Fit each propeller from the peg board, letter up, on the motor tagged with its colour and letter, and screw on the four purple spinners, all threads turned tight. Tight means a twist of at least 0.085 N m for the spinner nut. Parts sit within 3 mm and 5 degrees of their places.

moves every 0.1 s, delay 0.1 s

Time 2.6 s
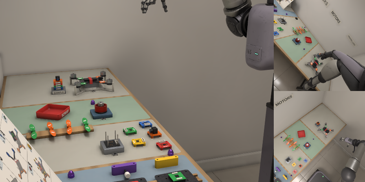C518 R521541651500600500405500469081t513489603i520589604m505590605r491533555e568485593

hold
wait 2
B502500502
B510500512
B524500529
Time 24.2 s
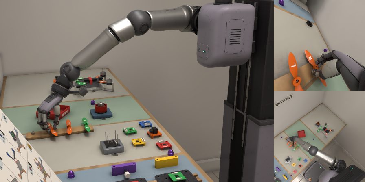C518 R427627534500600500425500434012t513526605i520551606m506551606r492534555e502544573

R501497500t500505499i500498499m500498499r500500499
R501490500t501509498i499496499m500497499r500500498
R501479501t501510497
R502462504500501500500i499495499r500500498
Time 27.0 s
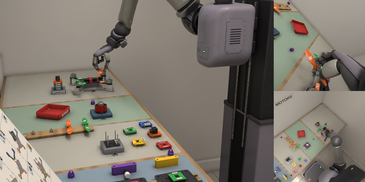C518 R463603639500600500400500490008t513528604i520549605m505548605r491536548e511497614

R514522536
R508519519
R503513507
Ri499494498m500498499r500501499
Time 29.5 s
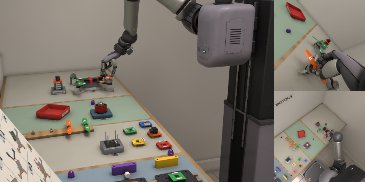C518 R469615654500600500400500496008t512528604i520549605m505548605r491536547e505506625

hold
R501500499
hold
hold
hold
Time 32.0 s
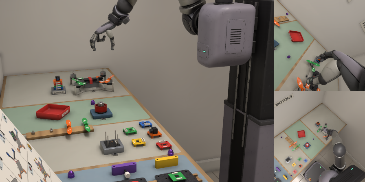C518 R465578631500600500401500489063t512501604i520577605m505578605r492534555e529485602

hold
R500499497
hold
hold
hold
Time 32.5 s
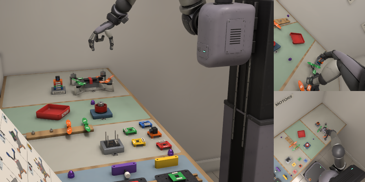C518 R464577629501600500401501489063t512501604i520577605m505578605r492534555e530485599

R501500497500499500500
R502502493500497499500
R503506485499495497500e499500500
R504509477499492494500e499501500
R506513467499489492500e498501500
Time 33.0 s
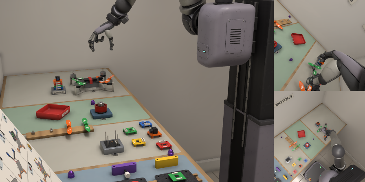C518 R464578627501600500401501486063t512501604i520577605m505578605r492534555e530485598

R508515459499486490500e498501500
R511517451499482488500e497501499
R515518444500479486500e497502499
R519519439501476485500e497502499
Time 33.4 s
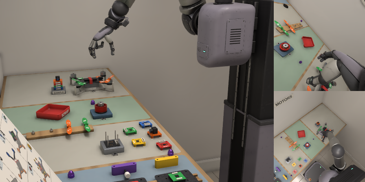C518 R467583616512599500404511473063t512501604i520577605m505578605r492534555e529485598

R523518435502474485500e497502499
R526517433503472486500e496503499
R528516435504473486500e493504499
R529516441504475485500e488507500
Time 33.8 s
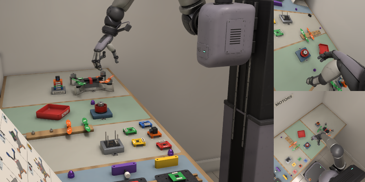C518 R473589596527596507418526449063t512501604i520577605m505578605r492534555e528486598

R528516447505477484500e484509502
R526514451506479485500e481511503
R523512454507481488500e480512504
R520509456508482491500e480513504
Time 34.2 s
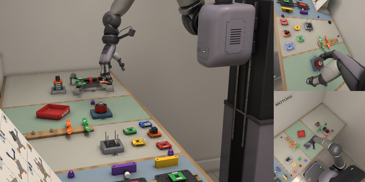C518 R482594579539590520440542432063t512501604i520577605m505578605r492534555e524488597

R515505456508484496500e480514504
R509502456508486500500e480515504
R503500457507489504500e479516505
R496498458506492507500e478518506
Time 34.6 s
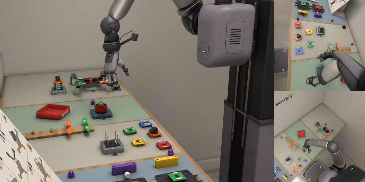C518 R488596566541584536457552426063t512501604i520577605m505578605r492534555e518492598

R490496459504497510500e476520507
R485496461502501511500e474524509
R481497464501506512500e473528511
R475497467499511513500e472531512
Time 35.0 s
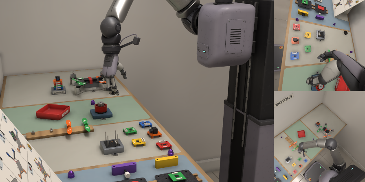C518 R485595553532585543457553427063t512501604i520577605m505578605r492534555e511498600

R469495470496515514500e474532513
R463492473494519515500e476532514
R459489477491522516500e479532514
R455486481490524517500e482530514
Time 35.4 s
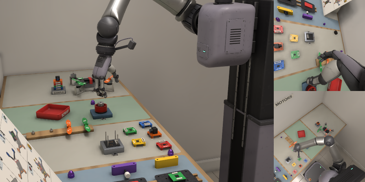C518 R477594543525589537441544432063t512501604i520577605m505578605r492534555e502508604

R453484486489526517500e485528515
R453483490488526517500e487526513
R455483495488525515500e489524512
R457484499488524514500e491521511
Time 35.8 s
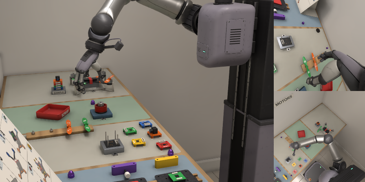C518 R462590537516596521419525447063t512501604i520577605m505578605r492534555e497517608

R462485502489522512500e492520510
R467487503490519511500e494517509
R473489504492516509500e496513508
R479491504494512507500e497510505
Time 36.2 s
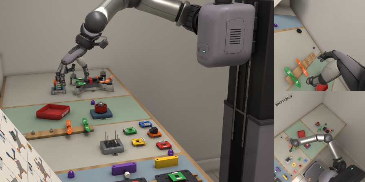C518 R449586537506600507406508467063t512501604i520577605m505578605r492534555e494524612

R486493503496508505500
hold
hold
hold
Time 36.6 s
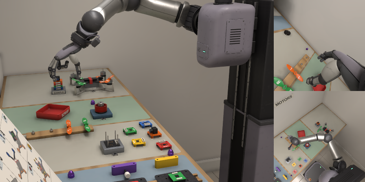C518 R443584538500600501403501478063t512501604i520577605m505578605r492534555e493526613

hold
R502514499
R502530499
R502553499499500500500e494524496
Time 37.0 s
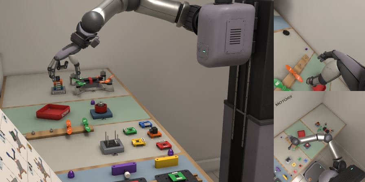C518 R442585538500600500402500478063t512501604i520577605m505578605r492534555e493527613

R501568500e493532493
R501574500e494536492
R501570500e495537489
R502554499
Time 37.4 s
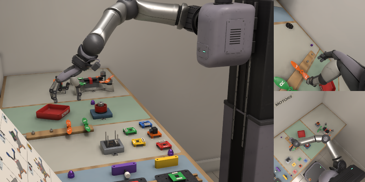C518 R442606538500600500402500478063t512501604i520577605m505578605r492534555e491535611

R502537500
R502520499
R502510500
hold
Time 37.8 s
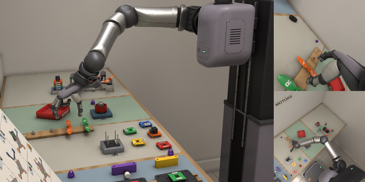C518 R442618538500600500402500478063t512501604i520577605m505578605r492534555e491543608

hold
hold
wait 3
R500505500t500505500i500496500m500496500
R499511500t500513500i500488500m500488500
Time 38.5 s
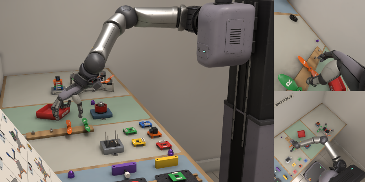C518 R443618538500600499402500478063t512502604i520577605m505577605r492534555e491543608

R499518500500499500500t500513500i500488500m500488500
R499520500t500512500i500488500m500488500
R499518500t500510500i500488500m500488500
R500515500t500509500i500488500m500488500
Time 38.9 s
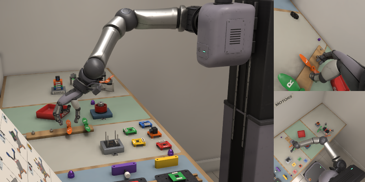C518 R442624538500600499403500477035t512516604i520563605m505563605r492534555e491546607

Rt500509500i500488500m500488500
R501504500t500510500i500494500m500494500
Rt500503500i500496500m500495500
Rt500504500
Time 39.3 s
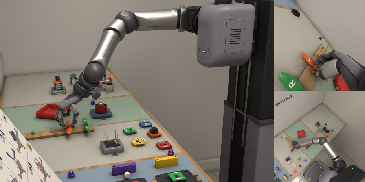C518 R442627538500600499403500477012t512526605i520551606m505551606r492534555e491548606

Rt501503499i499497499m500498499
R501498500t501507497i499495498m500497498r500500498
R501491499t501509497i499495498m500496498
R501480500r500500497
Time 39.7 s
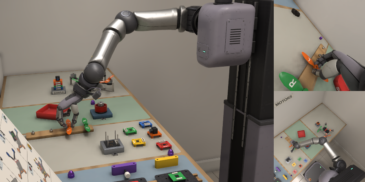C518 R442627538500600499403500477009t513527604i520549605m505549605r492534554e491548606

R502463504t501509498i499495499m500496499e499480512
R502449511r500500498e500472522
R504443526i499494498r500500498e502467536
R506445542e506468551
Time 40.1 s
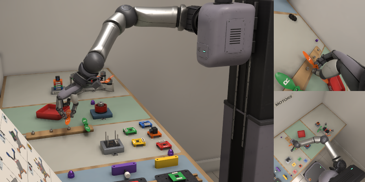C518 R442616540500600499403500477008t513528604i520550606m505548605r492534552e491543609

R508460560r500500498
R509476572501500500500
R510490579t501508497r500501498
R510496581e528500574
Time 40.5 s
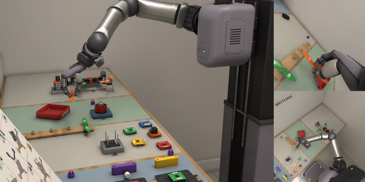C518 R444604559500600500403499477008t513528604i520549605m505548605r492534549e493534627

R510499582
R510500583r500501499
R510499583
R511500583
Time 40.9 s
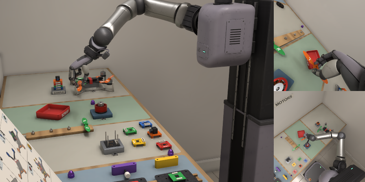C518 R446603585500600500403500477008t513528604i520549605m505548605r492536548e503534650

R511500582
R510500582
R510500582
R510500582
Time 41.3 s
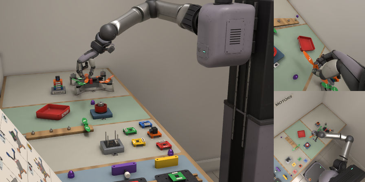C518 R449603611500600500403500477008t513528604i520549605m505548605r492536548e520540669

R510500583
R510500583e553532519
R509500583
R509501583
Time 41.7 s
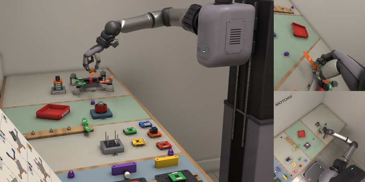C518 R452603637500600499403500477008t513528604i520549605m505548605r492536548e539551678

R509500584
R510500583
R510500583
R509503581
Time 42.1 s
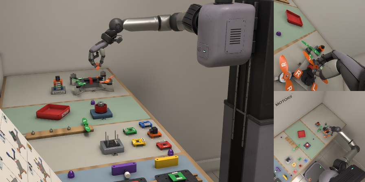C518 R455604664500600500403500477008t513528604i520549605m505548605r492536548e550557680

R508511572
R507519559
R504522538
R502519520
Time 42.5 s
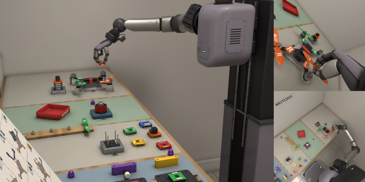C518 R458607686500600499403500477008t513528604i520549605m505548605r492536548e553559680

R501512507
R501507501
R500503499500500500500
R500501499
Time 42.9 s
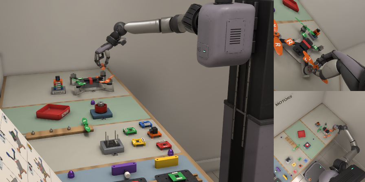C518 R458612690500600500403500477008t513528604i520549605m505548605r492536548e552559680

hold
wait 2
R500501499
R500503499
R500505499
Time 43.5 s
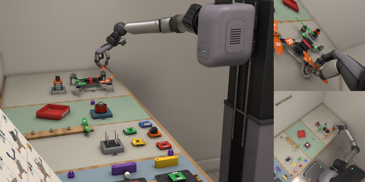C518 R458612690500600500403500477008t513528604i520549605m505548605r492536548e552559680

R500505499
R500505499
R500505499
R500504499
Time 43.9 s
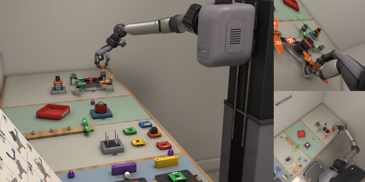C518 R458614690500600500403500477008t513528604i520549605m505548605r492536548e552559680

hold
hold
Rt500508498m500497498r500501499
hold
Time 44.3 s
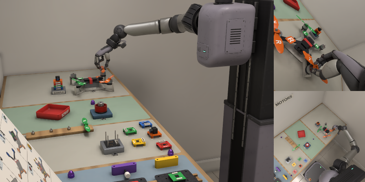C518 R458615690500600500403500477008t513528604i520549605m505548605r492536548e551559680

hold
hold
R501503499t500504499i500497499m500499499
R501505499t501500500i500501500m500500501
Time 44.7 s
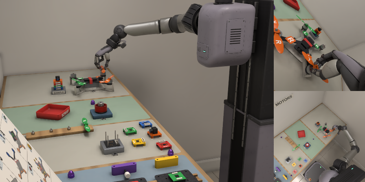C518 R458615690500600500403500477008t512528604i520549605m505548605r492537547e551559680

R501506499t500499500i500502500m500501500
R500505499t500497500i500503500m500503500
Rt500496500i500504500m500504500
Rt500492500i500509500m500509500r500499502
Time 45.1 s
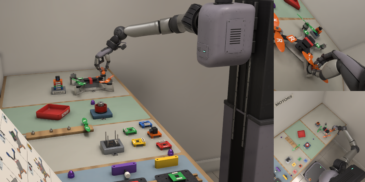C518 R458617690500600500403500477013t512525604i520551605m505550605r492537547e551559680

Rt500485500i500516500m500517500r500498505
R500498498t500479500i500522500m500524500r500498505
R500490498i500518500m500519500r500498506
R501479496r500499504e505502500
